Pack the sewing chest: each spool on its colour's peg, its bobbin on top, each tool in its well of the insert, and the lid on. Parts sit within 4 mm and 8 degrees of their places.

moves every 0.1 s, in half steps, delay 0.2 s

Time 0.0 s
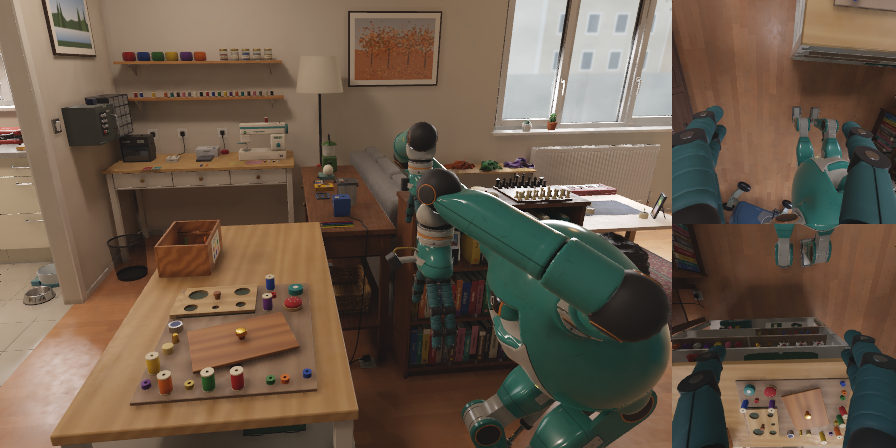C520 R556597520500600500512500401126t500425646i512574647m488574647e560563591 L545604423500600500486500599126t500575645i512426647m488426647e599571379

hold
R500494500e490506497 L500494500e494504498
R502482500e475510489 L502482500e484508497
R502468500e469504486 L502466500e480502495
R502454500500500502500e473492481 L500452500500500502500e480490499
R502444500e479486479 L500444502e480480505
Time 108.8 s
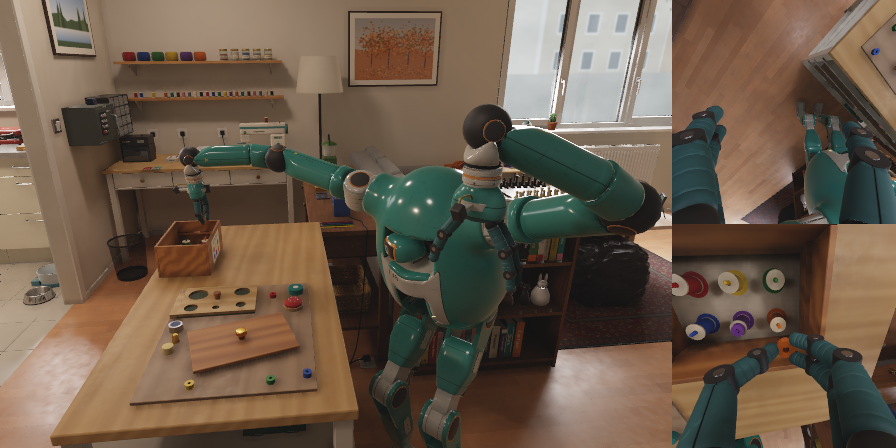C520 R383627630505599515492485599010t500486645i512513646m488513646e454571623 L562579422500600500428500569126t500575645i512426647m488426647e628554430

R496548497
R498540500
R500532500
R500526500
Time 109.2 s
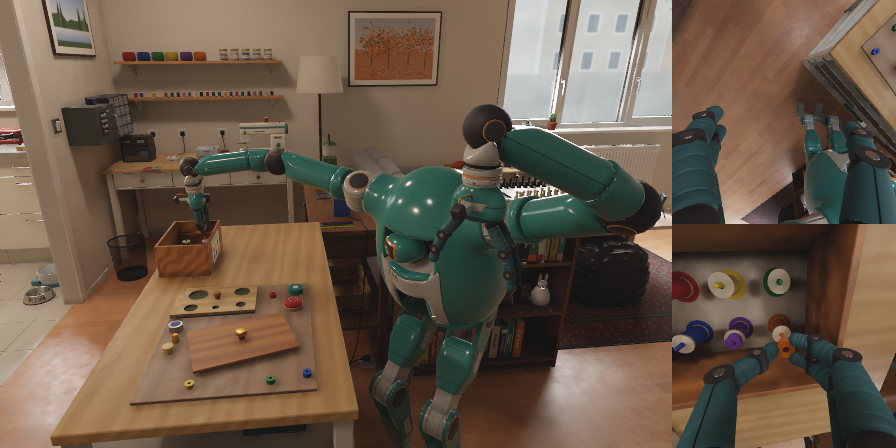C520 R382636630505599515492485599010t500486645i512513646m488513646e454574623 L562579422500600500428500569126t500575645i512426647m488426647e628554430

R500522500502500502500
R500520500
R500518500500500500500
hold
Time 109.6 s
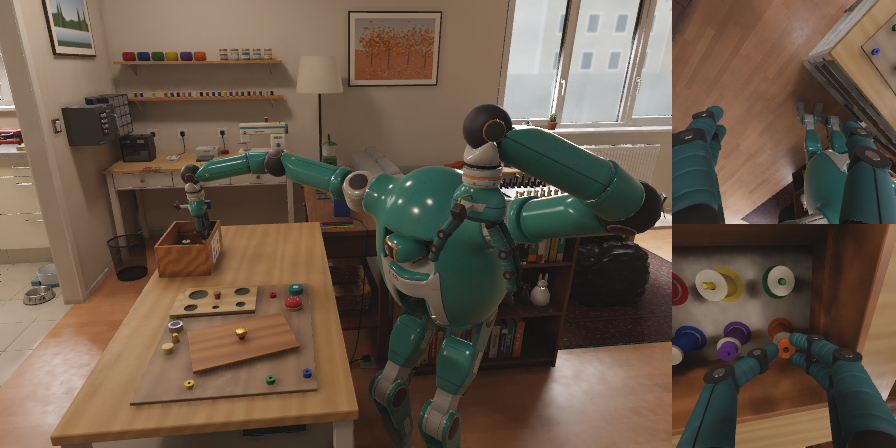C520 R382643630504599516492484598010t500486645i512513646m488512646e453575623 L562579422500600500428500569126t500575645i512426647m488426647e628554430

R498506498
hold
hold
Rt500506498i500493498m500495499
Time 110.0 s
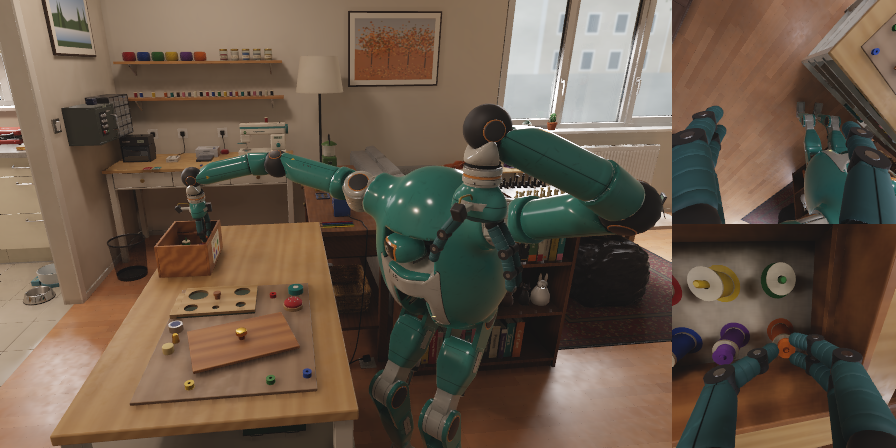C520 R382645630504599516492484598010t500486645i512514646m488513646e453576623 L562579422500600500428500569126t500575645i512426647m488426647e628554430

Rt500502499i500498499m500498499
Rt500499500i500501500m500501500
R498496498t500498500i500502500m500502500
R498476500t500497500i500503500m500503500
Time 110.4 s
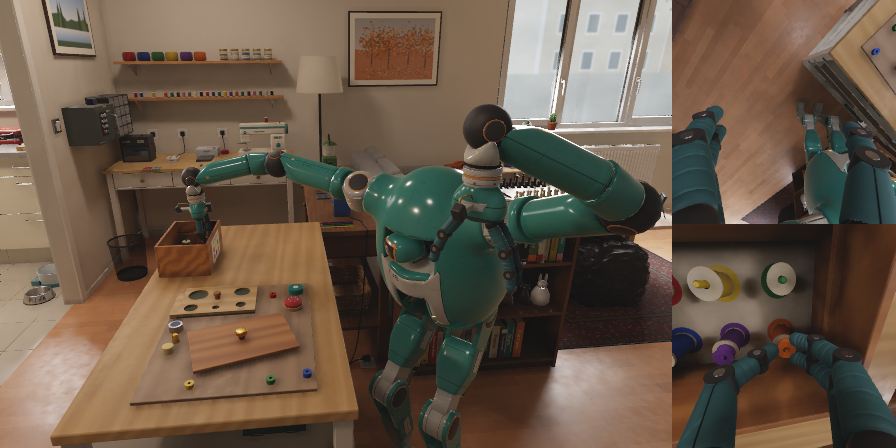C520 R382645630504599516492484598011t500485645i512514647m488514647e453576623 L563579422500600500428500569126t500575645i512426647m488426647e628554430

R498448500t500496500i500504500m500503500
R503420495t500494500i500506500m500506500
R512406482
R532424452500498500500
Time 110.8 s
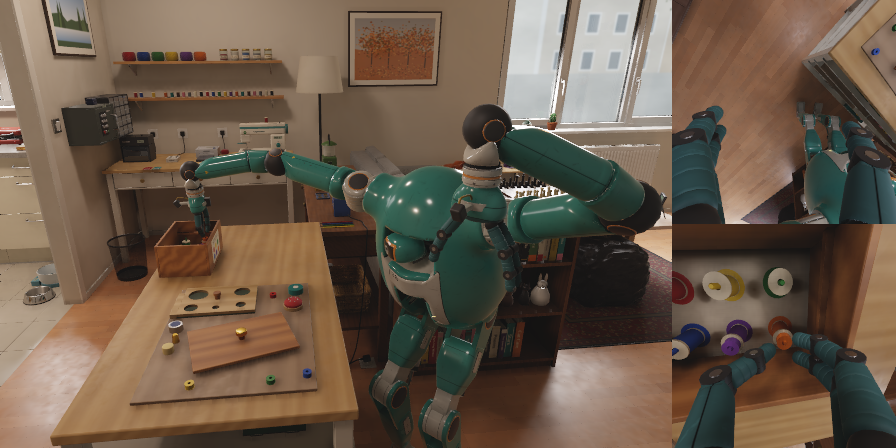C520 R382637629504599516492484598019t500481645i512518647m488517647e454574623 L562579422500600500428500569126t500575645i512426647m488426647e628554430

R550454418498496500500t500498500
R561482400498494500500
R568502389498492500500
R569512385496490499500
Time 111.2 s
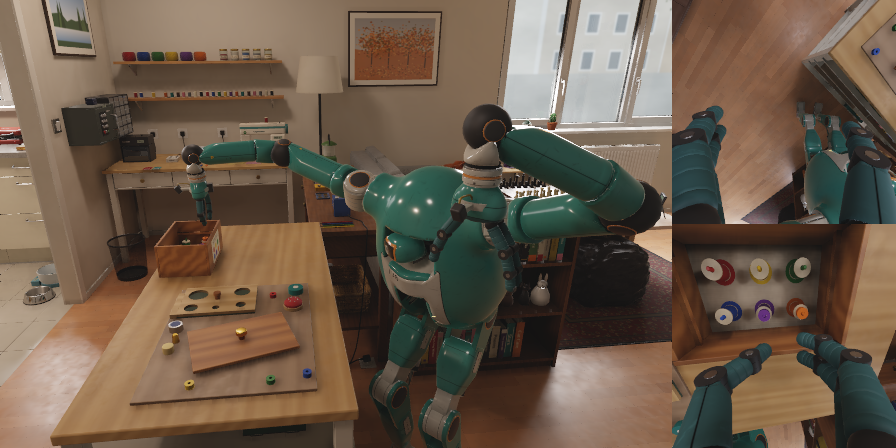C520 R388624619503599516490485598027t500478645i512522647m488522647e458568628 L562579422500600500428500569126t500575645i512426647m488426647e628554430

R569514385496488497500
R569514385496488497500
R569514384496488499500
R571512386496486499500
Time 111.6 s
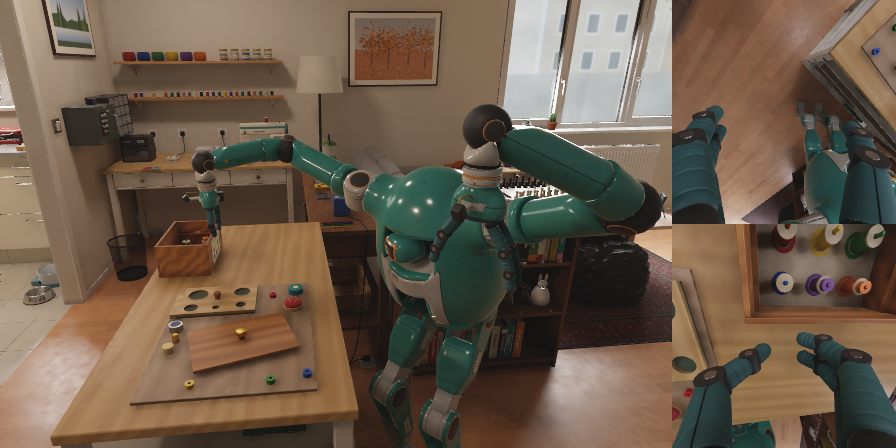C520 R404625592502599515482486597028t500477645i512522647m488522647e462565631 L562579422500600500428500569126t500575645i512426647m488426647e628554430

R570512388496486499500
R569512385496486499500e470514459
R569514384496486499500
R569512384496486499500
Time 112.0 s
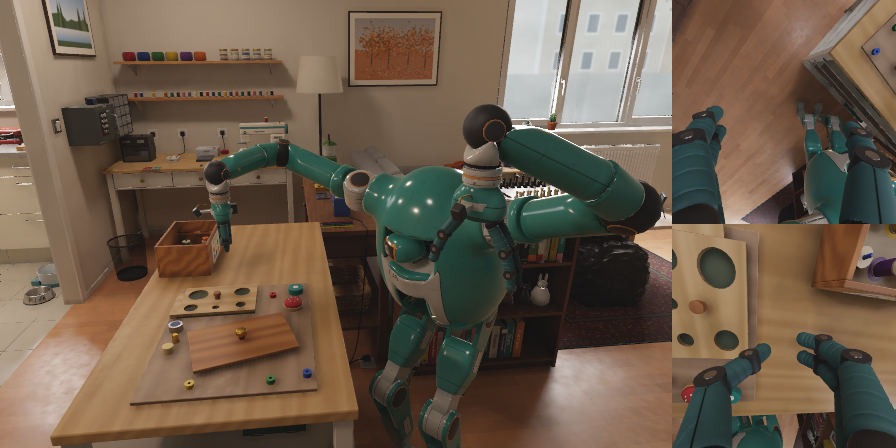C520 R419628568500599513472488595028t500477645i512522647m488522647e457567626 L562579422500600500428500569126t500575645i512426647m488426647e628554430

R570514388496488499500
R568512389496488499500
R568512387496486499500
R568512387496486499500e474520401
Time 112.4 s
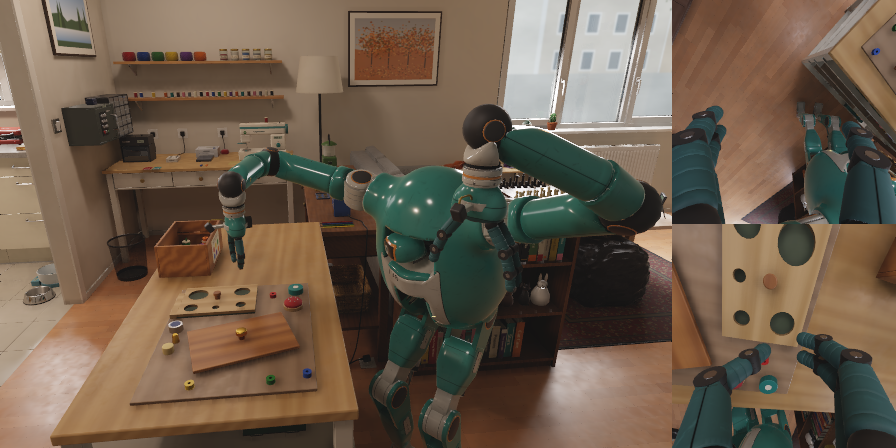C520 R432631545498599510464490593028t500477645i512522647m488522647e449572612 L562579422500600500428500569126t500575645i512426647m488426647e628554430

R568512387496486499500
R569512385496486499500
R568514387496486499500
R570514388496486499500
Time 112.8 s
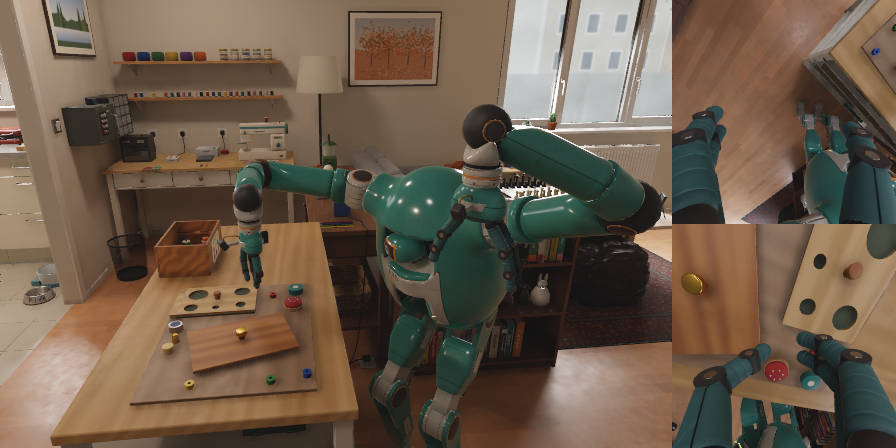C520 R449634518498600507453493588028t500477645i512522647m488522647e443577590 L562579422500600500428500569126t500575645i512426647m488426647e628554430

R568512387496486499500
R568512387496488499500e528510383
R568512387496488499500e538506385
R568512387496488501500
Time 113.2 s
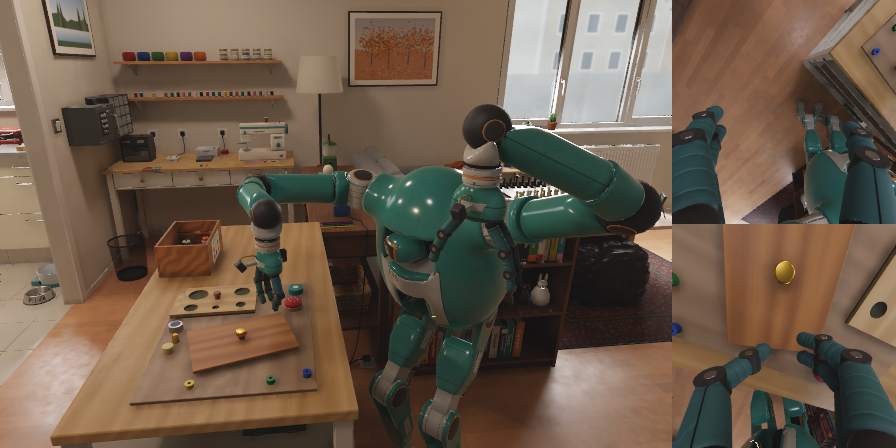C520 R464637493498600505444495583028t500477645i512522647m488522647e444582565 L562579422500600500428500569126t500575645i512426647m488426647e628554430

R568512387496490501500
R565514395498494500500
R558516406498496500500
R541520431
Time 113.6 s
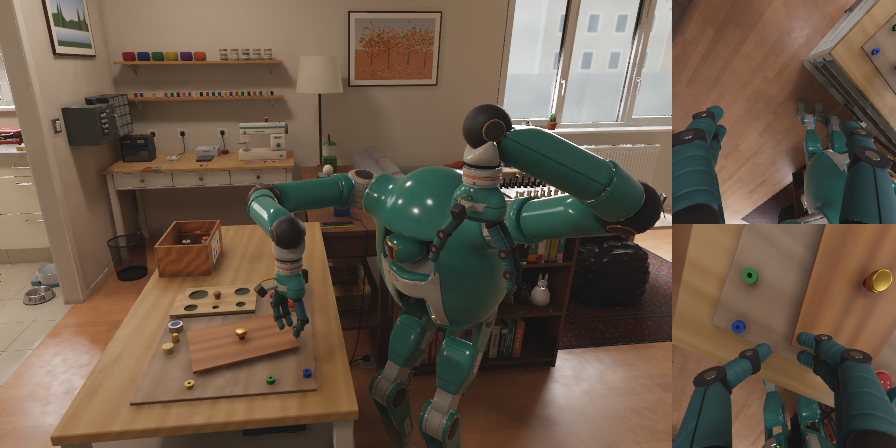C520 R479640468498600503438496578028t500477645i512522647m488522647e455584540 L562579422500600500428500569126t500575645i512426647m488426647e628554430

R525526456
R513522478
hold
hold
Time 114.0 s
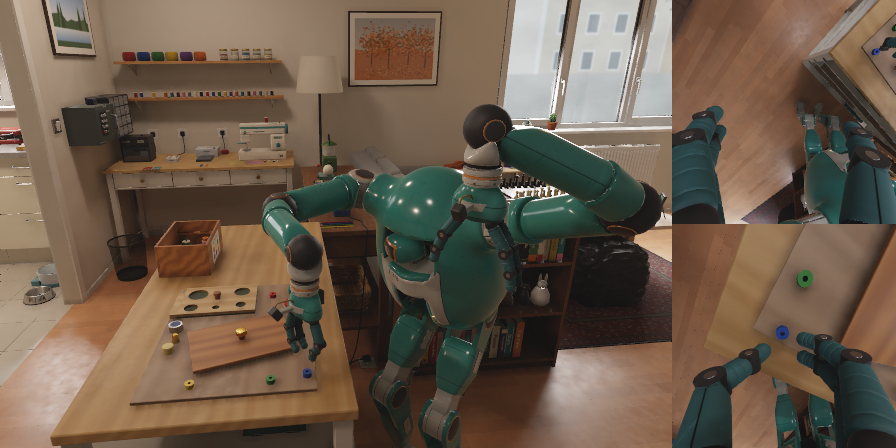C520 R487644455498600503437497578028t500477645i512522647m488522647e466586525 L562579422500600500428500569126t500575645i512426647m488426647e628554430

hold
R500516502
R498532502
R498544502
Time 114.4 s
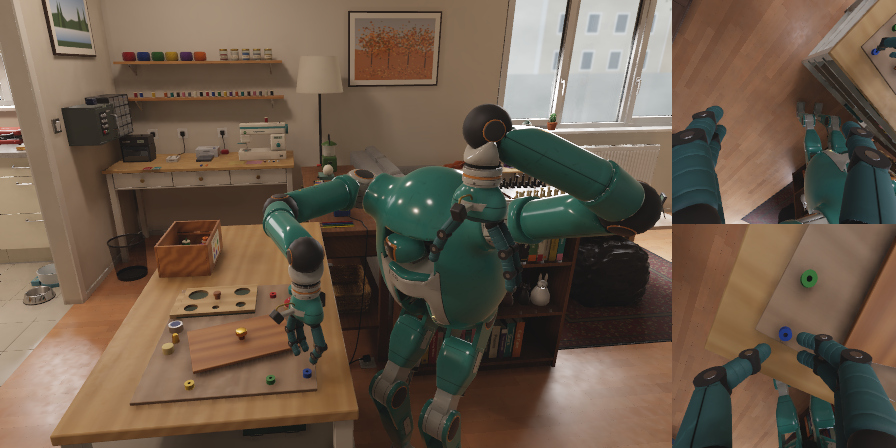C520 R487645454498600502437497578028t500477645i512522647m488522647e467587524 L562579422500600500428500569126t500575645i512426647m488426647e628554430

R500546502
R500542502
R500528500
R500514500
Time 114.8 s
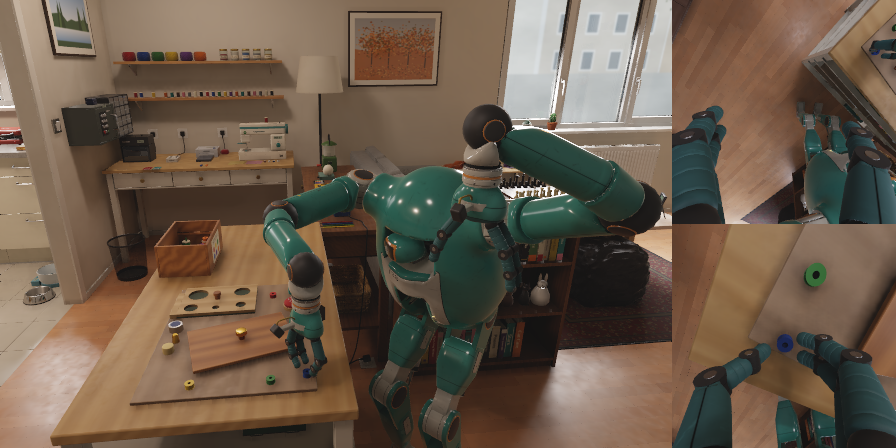C520 R487654455498600502437497578028t500477645i512522647m488522647e467591525 L562579422500600500428500569126t500575645i512426647m488426647e628555430

hold
hold
R502500500t500504501i500495500m500494500
hold
R502498500t500504500i500495500m500494500
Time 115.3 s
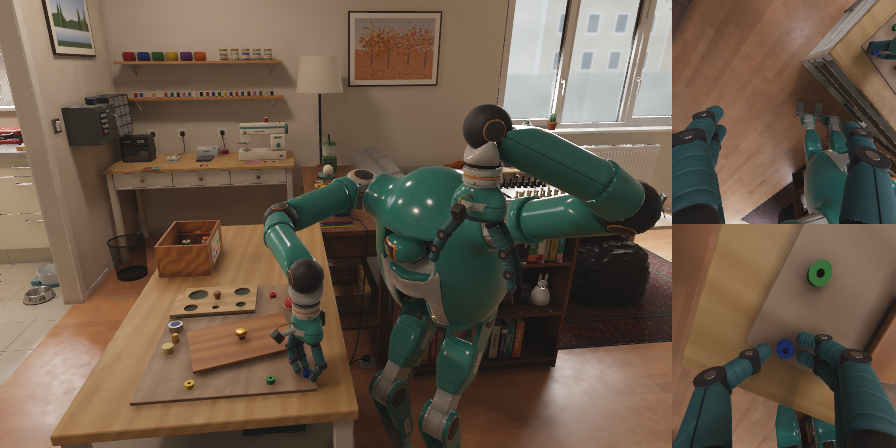C520 R487657455498600502437497578027t500477645i512522647m488522647e467593525 L562579422500600500428500569126t500575645i512426647m488426647e628554430

Rt500506500i500494500m500494500
Rt500506500i500494500m500494500
R500500500t500505500i500494500m500494500
Rt500501499i500499499m500499499
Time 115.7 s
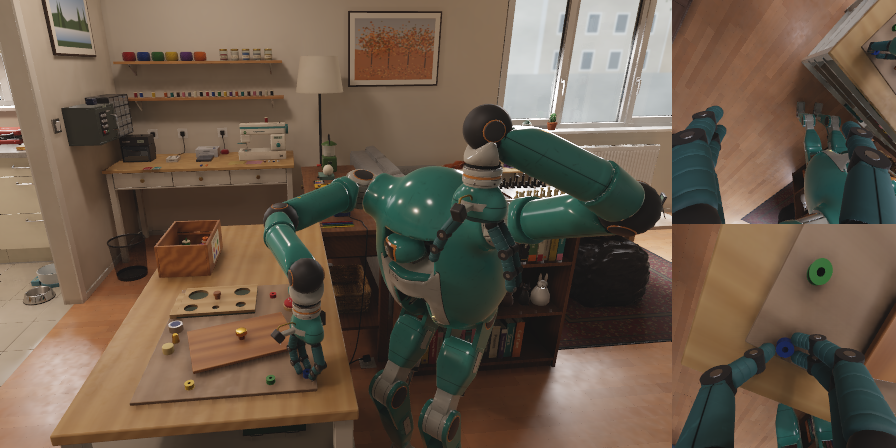C520 R487657455498600502437497578017t500482646i512516647m488515647e467593525 L562579422500600500428500569126t500575645i512426647m488426647e628555430

Rt500505498i500496498m500497498
Rt500509496i500494497m500494497
R500496500t500511496i500492497m500492497
R500480500
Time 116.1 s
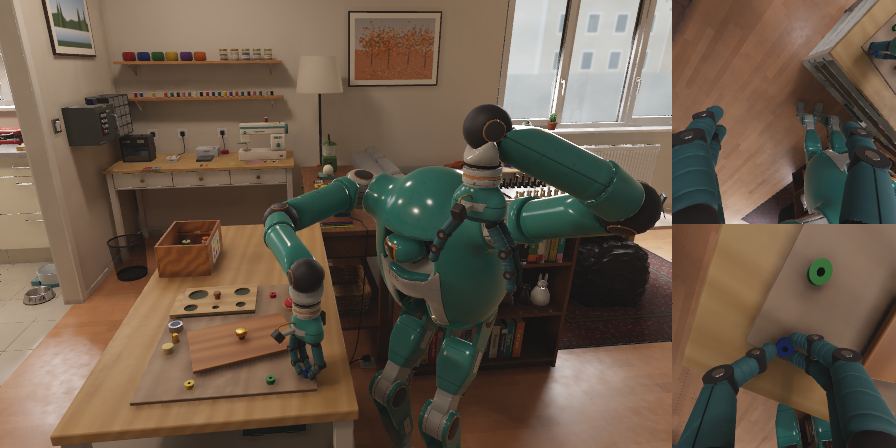C520 R487657455498600502437497578012t500484646i512513647m488512647e467593525 L562579422500600500428500569126t500575645i512426647m488426647e628554430

R497462505
R483452525
R463452552
R443462576
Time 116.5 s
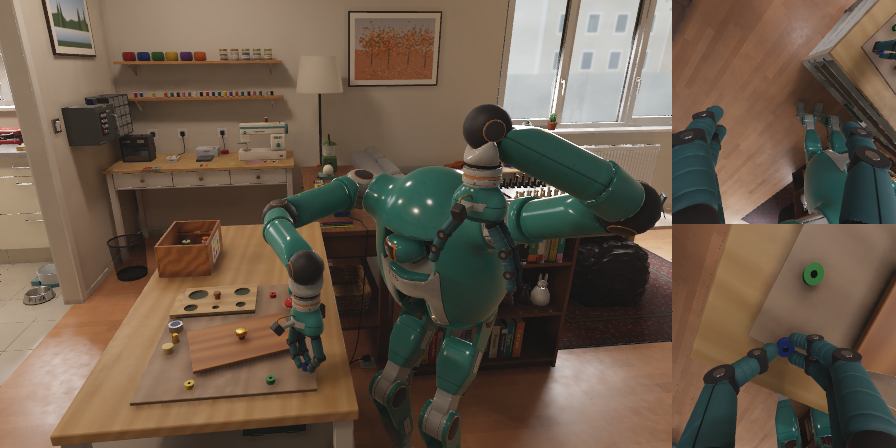C520 R486651456498600502437497577010t500485645i512513647m488512646e466591525 L562579422500600500428500569126t500575645i512426647m488426647e628554430

R432476594498498498500
R426484601
R426484603498500498500
R426482603498500498500
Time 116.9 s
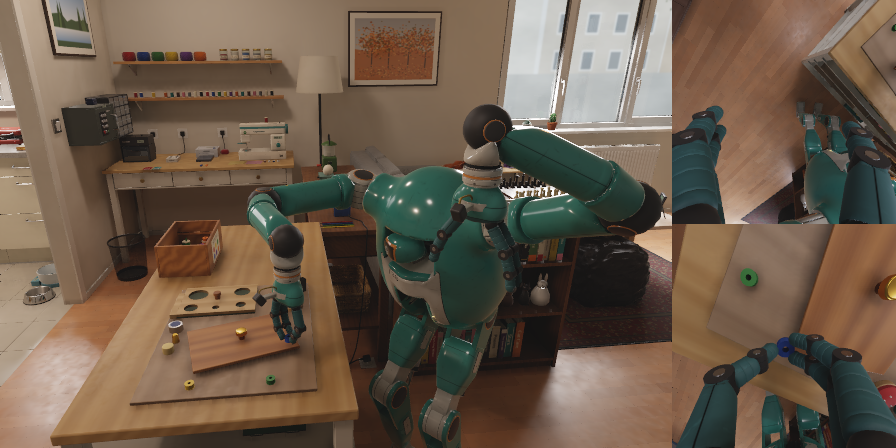C520 R474644473498600501436498577010t500485645i512513647m488512646e454586541 L562579422500600500428500569126t500575645i512426647m488426647e628555430

R426482603
R426484603498500498500
R426484603e487476622
R426484601498500498500
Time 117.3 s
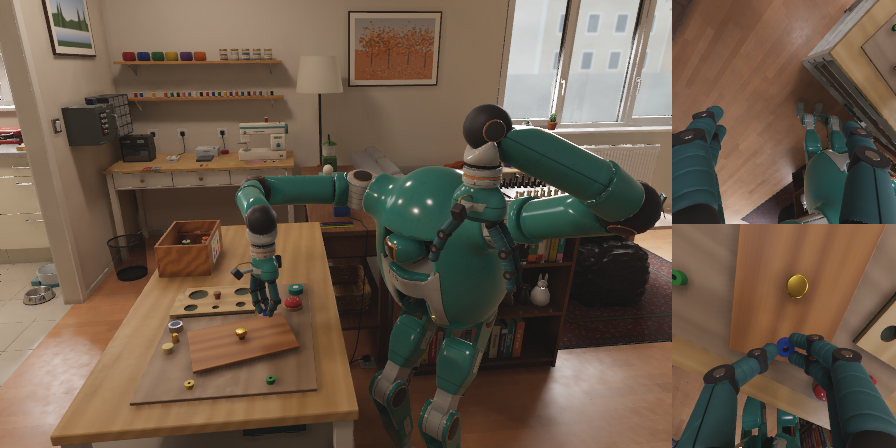C520 R460640493499600499436500577010t500485645i512513647m488512646e444584566 L562579422500600500428500569126t500575645i512426647m488426647e628555430

R424482603496498499500
R426486603
R426482603498500500500
R426482601498500498500
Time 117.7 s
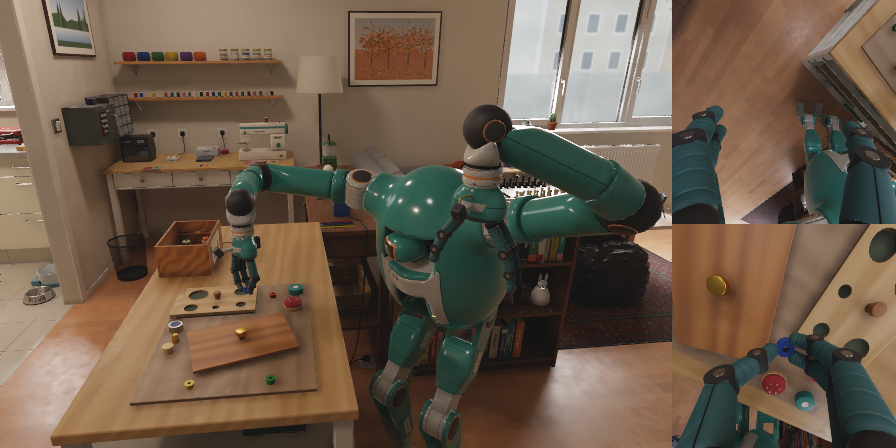C520 R444637516501600497436503577010t500485645i512513647m488512646e443579592 L562579422500600500428500569126t500575645i512426647m488426647e628554430

R426484601498500498500
R424484603498500500500
R426484603498500500500
R426484603498500500500
